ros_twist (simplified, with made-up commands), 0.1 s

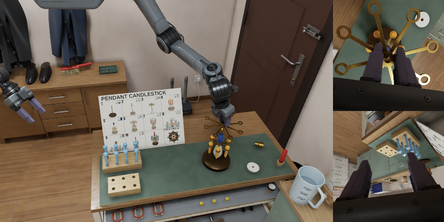R 349 -147 299, 21 57 -79, -94 34 0, 60. L 366 667 272, -17 29 -94, 86 51 0, 22. Base. Camera 1217 373 1016, -78 3 -63, 3 100 2

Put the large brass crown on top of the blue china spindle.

right_twist: {linear: {x: 0.000, y: 0.000, z: 0.000}, angular: {x: 0.00, y: 0.00, z: 0.00}}
right_gripper: {position: 0.060}
left_twist: {linear: {x: -0.001, y: -0.001, z: -0.019}, angular: {x: 0.00, y: 0.00, z: 0.04}}
left_gripper: {position: 0.012}
cmd_vel: {linear: {x: 0.000, y: 0.000}, angular: {z: 0.00}}
